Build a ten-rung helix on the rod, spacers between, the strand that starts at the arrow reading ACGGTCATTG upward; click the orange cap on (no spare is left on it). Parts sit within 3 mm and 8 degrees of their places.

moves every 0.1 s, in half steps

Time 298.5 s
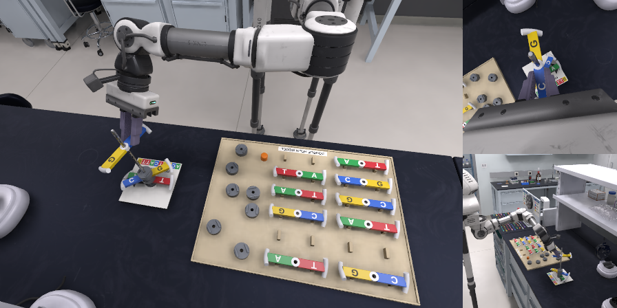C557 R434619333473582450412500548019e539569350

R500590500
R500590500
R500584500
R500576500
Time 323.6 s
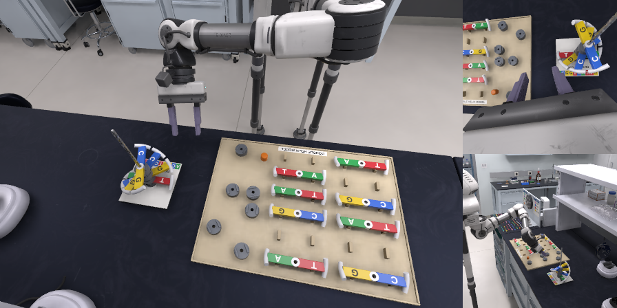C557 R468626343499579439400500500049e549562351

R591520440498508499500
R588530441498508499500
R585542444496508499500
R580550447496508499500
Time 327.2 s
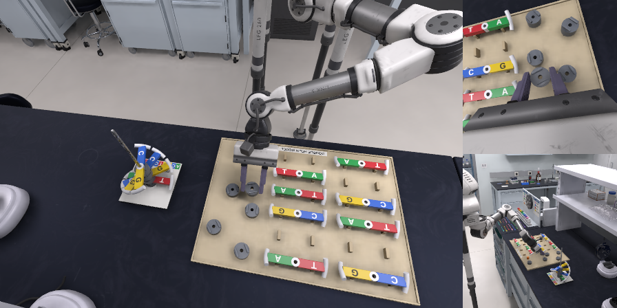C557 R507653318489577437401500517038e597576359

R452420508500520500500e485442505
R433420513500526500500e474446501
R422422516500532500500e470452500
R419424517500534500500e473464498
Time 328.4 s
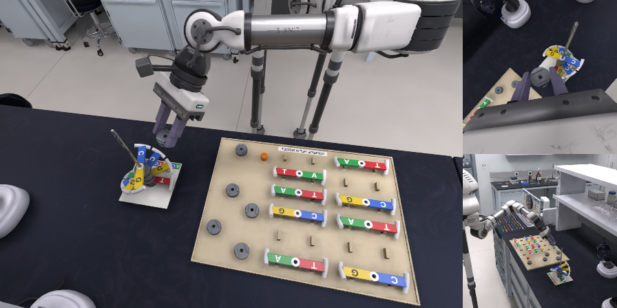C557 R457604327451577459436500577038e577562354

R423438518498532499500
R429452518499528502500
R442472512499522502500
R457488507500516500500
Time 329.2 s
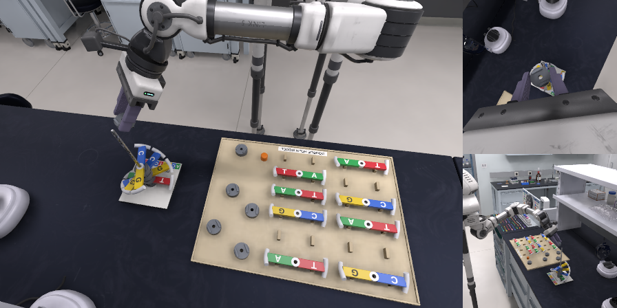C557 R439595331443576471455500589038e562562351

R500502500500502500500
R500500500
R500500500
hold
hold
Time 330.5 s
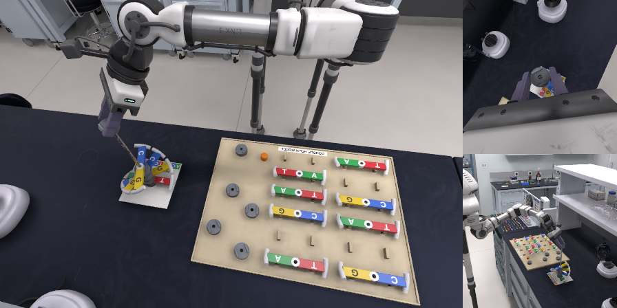C557 R431597329443577471455500589038e553563351

R500514500
R500518500
R500528500
R500540500
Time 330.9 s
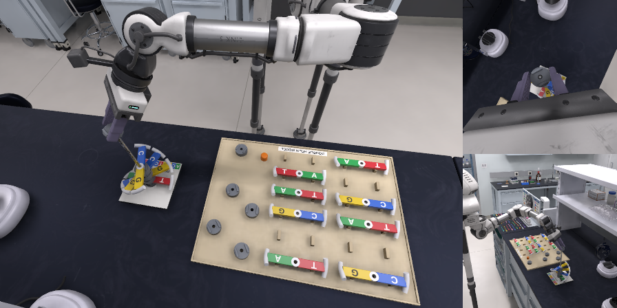C557 R431601329443577471455500589038e553565350

R500558500
R500576500
R500588500
R500590500
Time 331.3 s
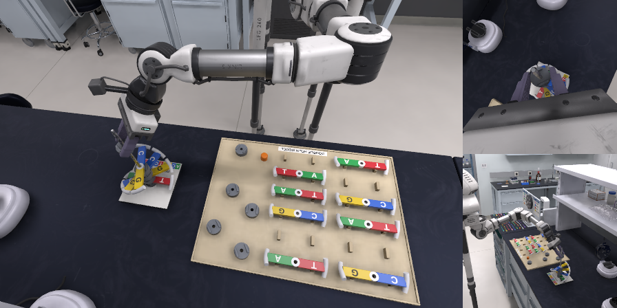C557 R431619329443577471455500589038e554572348

R502586501
R502578501
R500566500
R500550500
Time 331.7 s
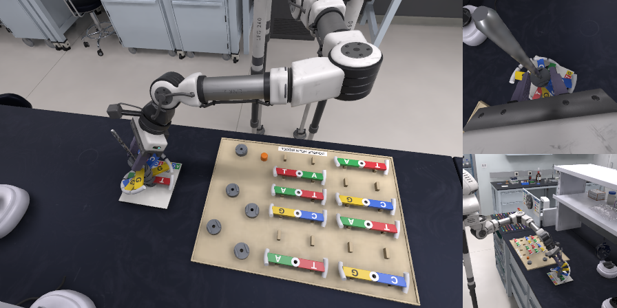C557 R431635329443577471455500589038e554581347

R500532500
R500520500
R500510500
hold
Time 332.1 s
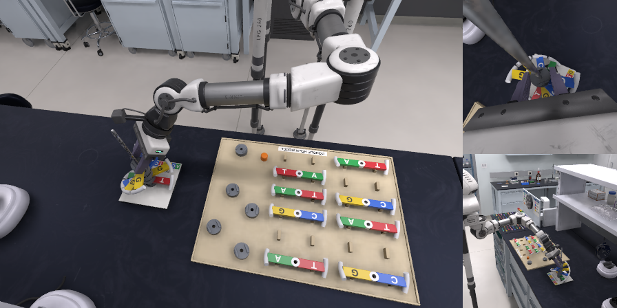C557 R431638329442576471455500589038e554583347

hold
R500504500
R500502500501500498511
R500500500
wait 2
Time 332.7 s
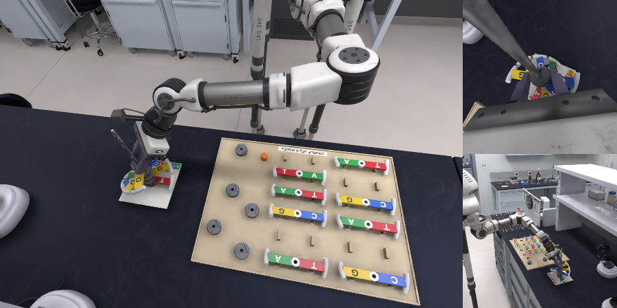C557 R431638329443577471455500589047e554583347

hold
hold
R502498501
R507490503
R517476506
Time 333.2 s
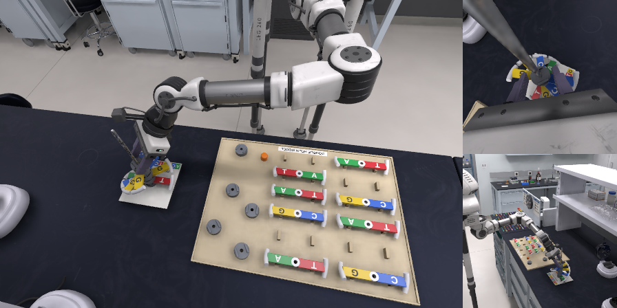C557 R431637329443577471455500589049e554583347

R534460511
R552450511500504500500
R573462498501508498500
R591482479501514498485
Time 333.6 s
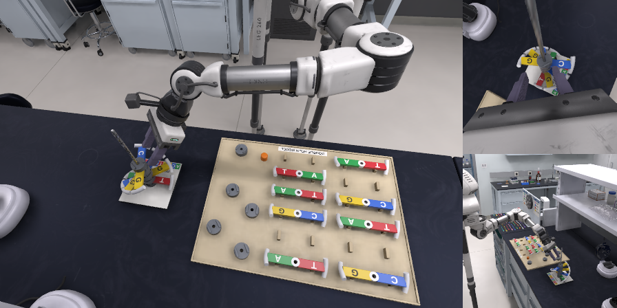C557 R445628330442577473459501591049e566578348

R590494454501516498500
R582500435501518498500
R577506426501518498500
R577512426501518498500
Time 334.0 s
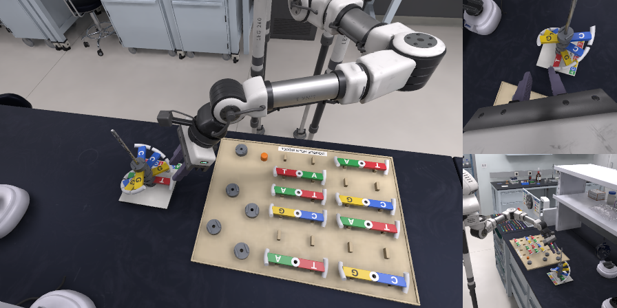C557 R463628317440578481471500596034e583581352

R581518432501516496500
R586522436501516496500
R588526441501518498500
R589526446499518497500
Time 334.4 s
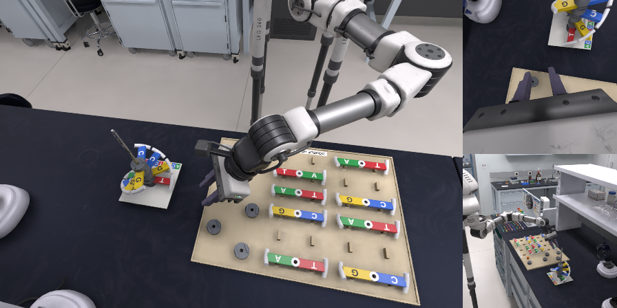C557 R482633304439579490484500599034e593590356

R590528448499516497500
R591528446499516497500
R591528446500516496500
R591528446500518496500
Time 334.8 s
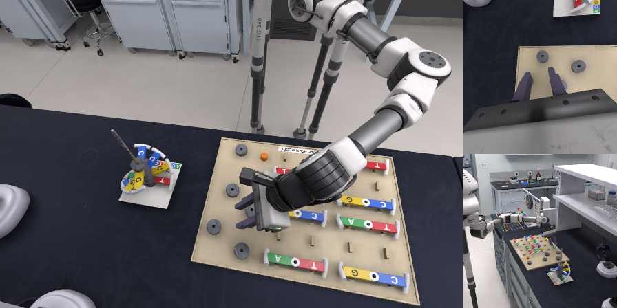C557 R502639293440580497496500600034e598596359

R591528446501518498500
R591528446501516498500
R589528446499516497500
R588526447500516496500
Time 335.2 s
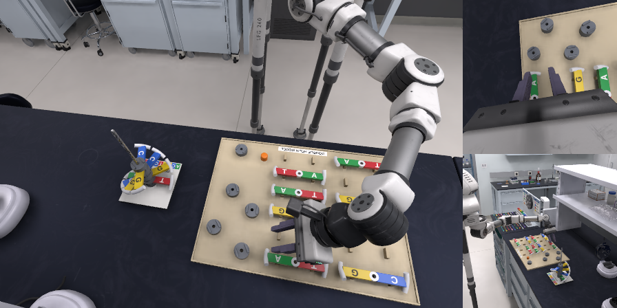C557 R521645282441581505509500600034e597600359

R579524455500514496500
R566520461499512497500
R547516471499510497500
R530510481499506497500
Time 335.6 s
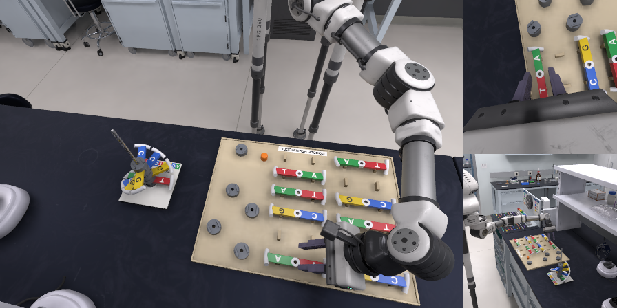C557 R534649274443582510517500598034e591600356

R519506488
R512504492
R504502495500502500500
hold
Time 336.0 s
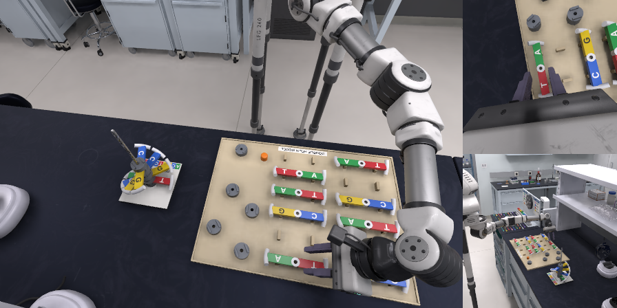C557 R537649273443582511519500598034e589600355

hold
hold
R502508501
R502520501
R500534500
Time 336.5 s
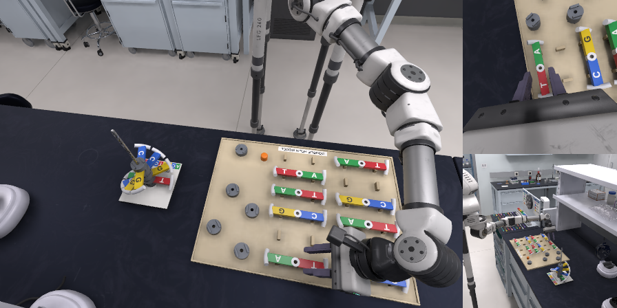C557 R537651273444582511519500598034e588601355

R500540500
R500538500
R500532500
R500522500
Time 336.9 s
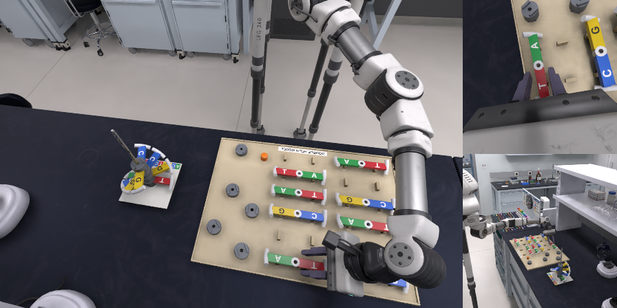C557 R537659273443582511519500598034e587605355

R501512498
hold
R500502500
R500500500500498500478
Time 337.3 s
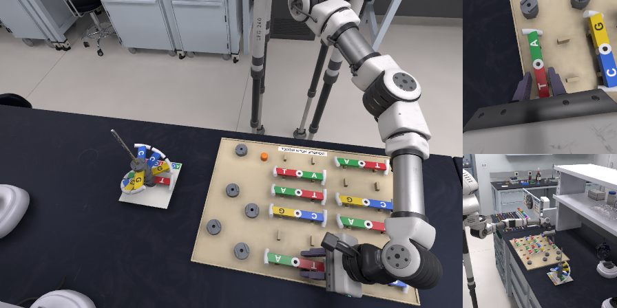C557 R537661273443582511519500598034e587605355

R502500501
hold
hold
hold
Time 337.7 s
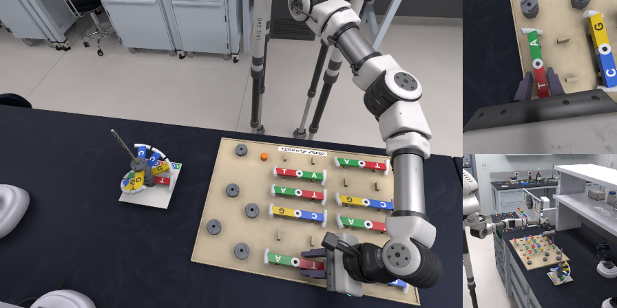C557 R537661273443582510518500598030e587606355

hold
hold
hold
hold
R500500500500500500504
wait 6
R500486500500500500490
R497468501
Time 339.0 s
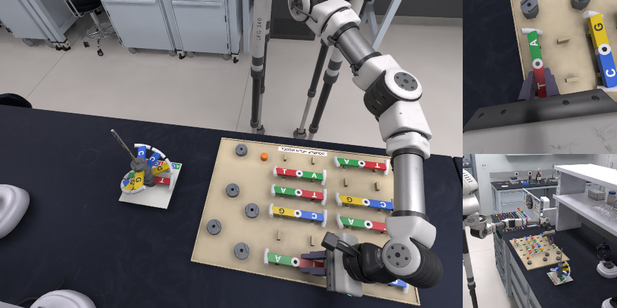C557 R537660273443582510518500598019e587605355

R492442505500502500500
R483420511500504500500
R464412523500508500500
R444416535500512500500
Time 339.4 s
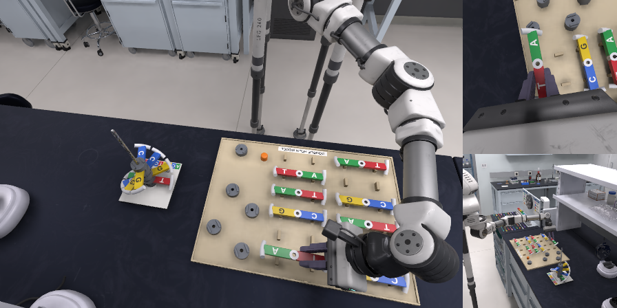C557 R533645275444582512521500598019e590598355

R433424543500516500500
R428428546500516500500
R425430547502516501500
R425430547502516501500
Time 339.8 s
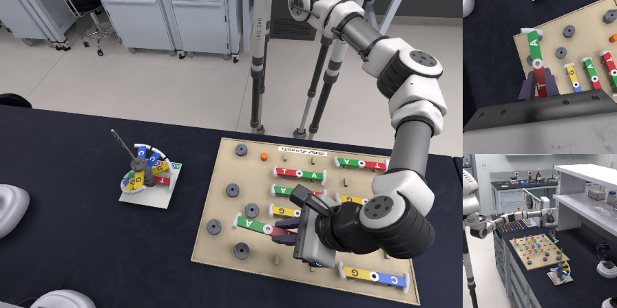C557 R517629285446582518532500595019e588591354

R426430545500516500500
R428430546500516500500
R427432547500516500500
R425432547501516503500
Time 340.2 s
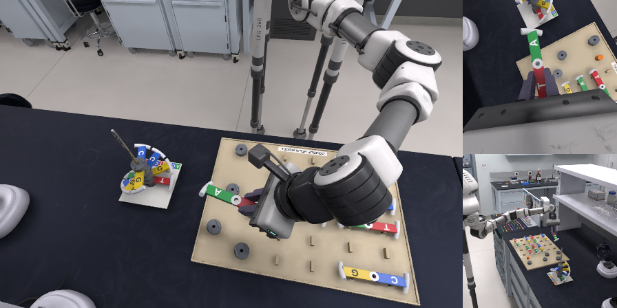C557 R503615293448582523541500591019e582584352

R422436548501516503500
R420442549500516500500
R415450551500518500500
R411458554500518500500
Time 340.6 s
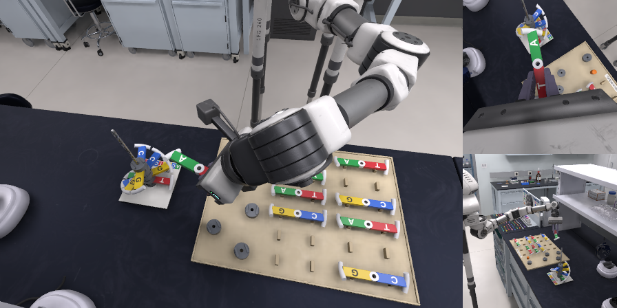C557 R483601305452582531554500584019e571578349

R411470556500516500500
R409478556500516500500
R406486557501516503500e431484496
R406492557501516503500
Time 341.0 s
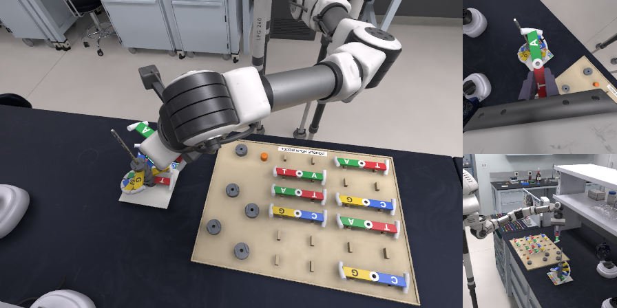C557 R463596316456582537564500577019e556574348

R411498554500514500500
R419502551500512500500
R436504540500510500500
R455504528500508500500
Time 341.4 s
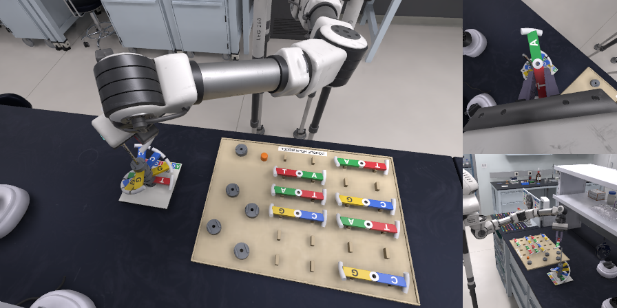C557 R446596327460582541571500570019e542573349

R472502517
R483502511499502502500
R492502505
R497500503500502500500
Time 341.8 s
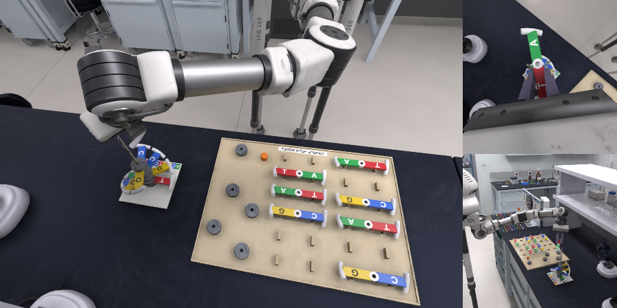C557 R442596329460582541573500569019e539573349

R497500501
hold
hold
hold
R495500496
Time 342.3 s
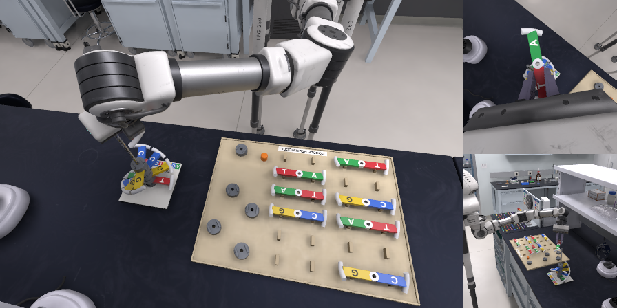C557 R441596330461582542573500568019e538573349

R488500493
R481502489
R478504485
R481506489
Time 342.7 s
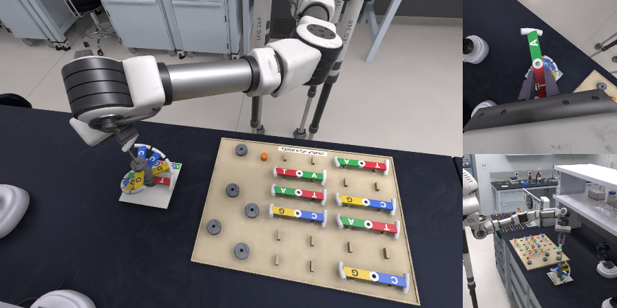C557 R438597327461582542573500568019e533573350

R486506493500498500500
R493508495
R499508497
R500512500
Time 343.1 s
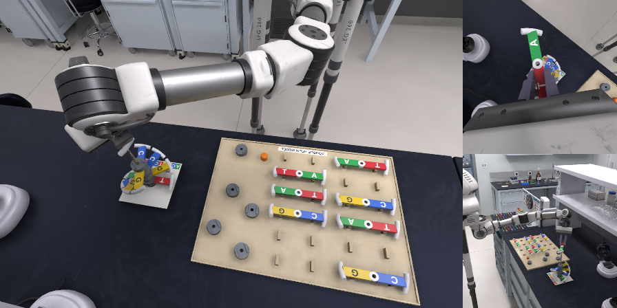C557 R436598326461582542573500569019e530574351

R500518500
R500526500
R500536500
R500554500
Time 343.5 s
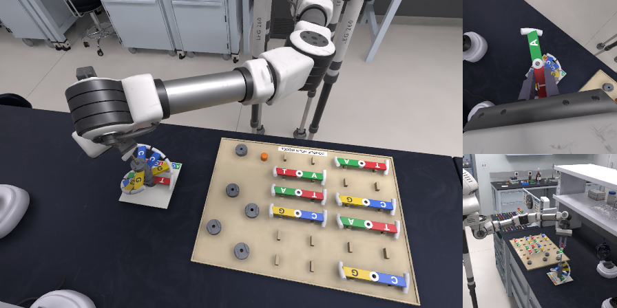C557 R436604326461582542573500569019e532577350

R500568500
R500578500
R500582500
R500580500
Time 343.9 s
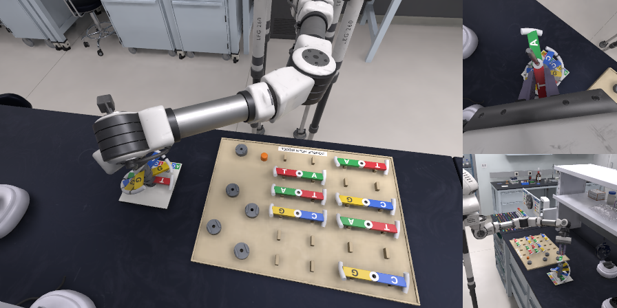C557 R436620326461582542573500569019e534585349

R501572498
R500558500
R500546500
R500530500
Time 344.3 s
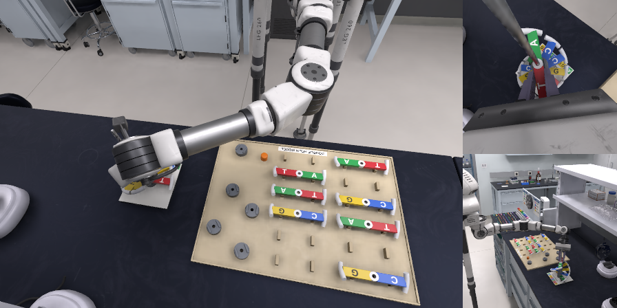C557 R436633326461582542573500569019e535592348

R500518500
hold
hold
R500504500
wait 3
R500502500498500499513
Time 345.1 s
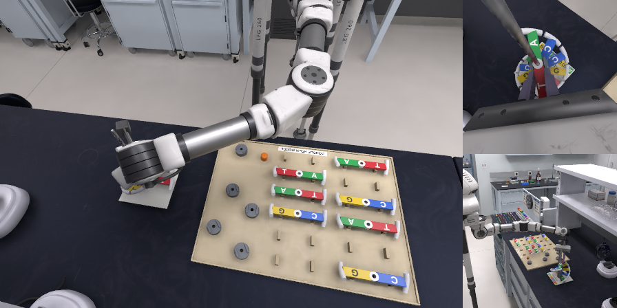C557 R436635326460582542573500569019e536593348

hold
hold
hold
R500500500
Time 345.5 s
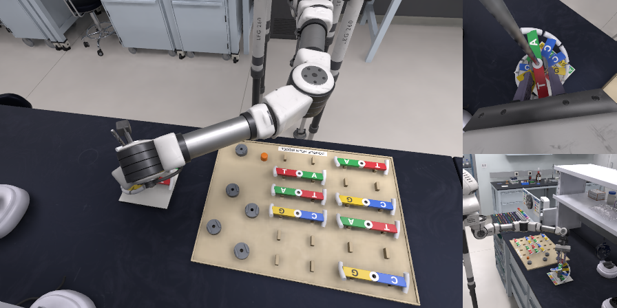C557 R436636326460582541573500569032e536593348

hold
R503496499
R507488494
R512474485
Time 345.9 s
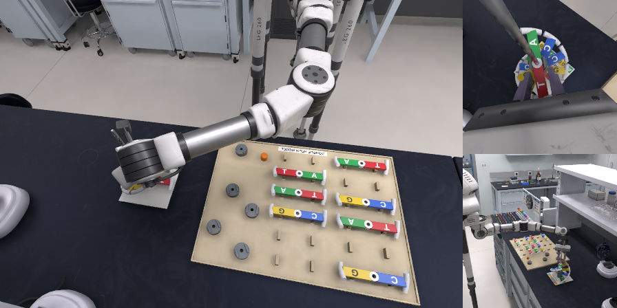C557 R436635326461582541573500569032e536593348

R528454470
R545440455502498501500
R562446442504496501500
R576462434503494503517
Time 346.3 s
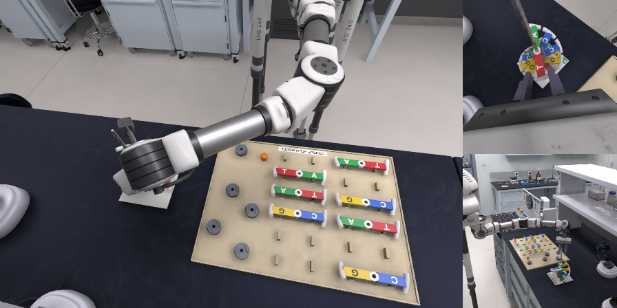C557 R446624317459581542572500570032e540588348

R583476437503494503500
R587488443504494501500
R581518454502492501500
R574552461503492503500
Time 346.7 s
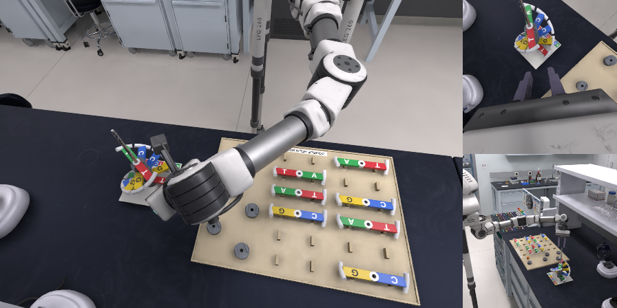C557 R464622305456580541568500574032e550588347

R563578468503492503500
R553592473503492503500
R543590477503494503500
R536580479501494503500
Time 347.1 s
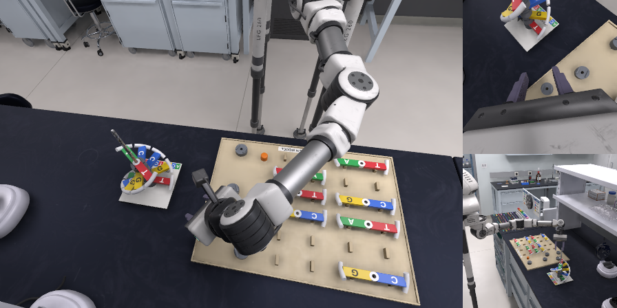C557 R476640299451577541564500577049e559598347

R525560484
R519540490500498500500
R510522495502498501500
R505514498
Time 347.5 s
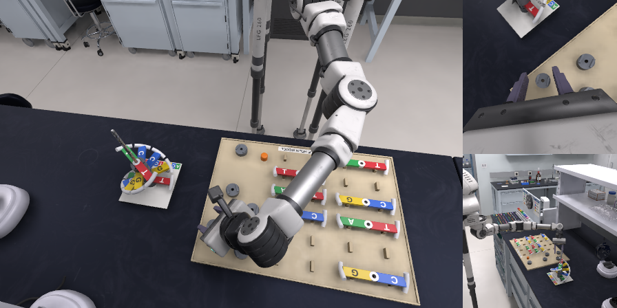C557 R480650297449577540562500579049e560603348

hold
hold
hold
R501508498
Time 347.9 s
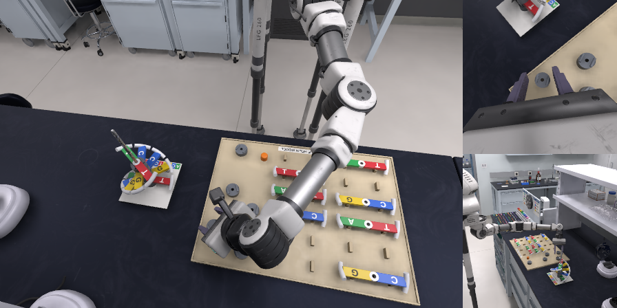C557 R481651297449576540562500579049e560604348

R501520496
R501534498
R501542498
R500540500
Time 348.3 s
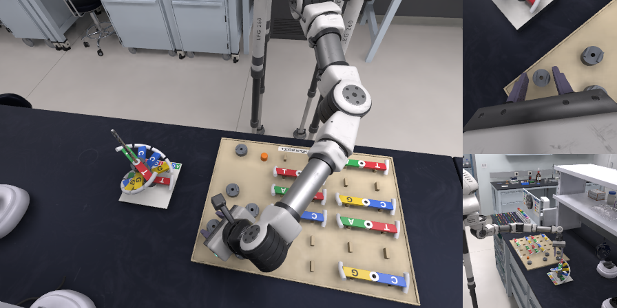C557 R481658296449576540562500579049e559607348

R498532499
R498520499
R500512500
hold
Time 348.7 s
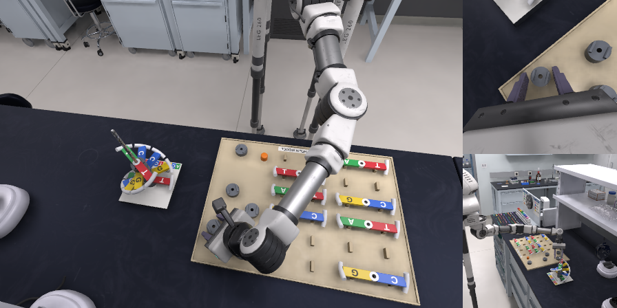C557 R481662296449576540562500579049e558609349

R500502500
R500500500500500500481
hold
hold
hold
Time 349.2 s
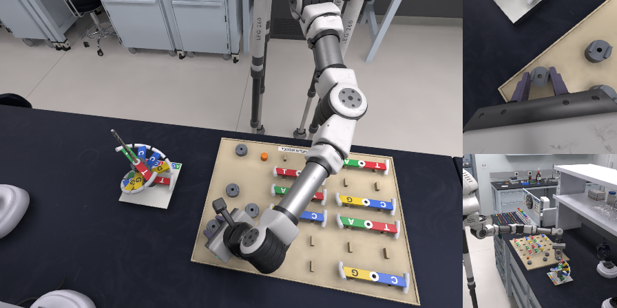C557 R481662296449576540562500579038e558609349

hold
hold
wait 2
R500486500
R499468502500498500500
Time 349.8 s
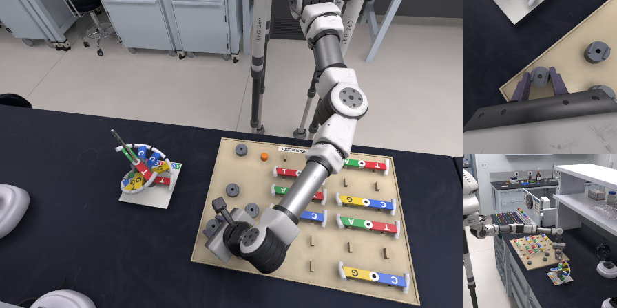C557 R481660296449576540562500579038e558609349

R491442507500494500500e525470496
R482422515500488500500
R469410527500480500500
R456408537500472500500
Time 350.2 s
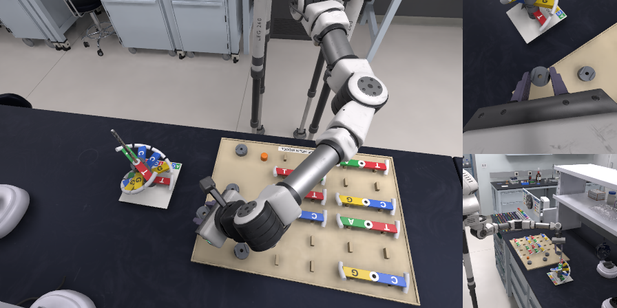C557 R475643300445577533552500585038e565602348

R450410543500468500500
R447412544502466501500
R447412544501464503500
R448414542501464503500
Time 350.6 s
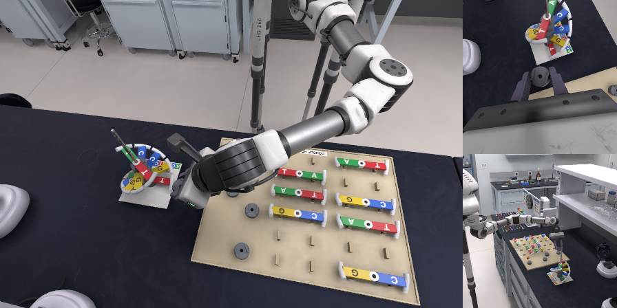C557 R465627308439577520531500595038e573592349

R448414542502466501500
R447414544500466500500
R447416544500466500500
R448418547502464501500
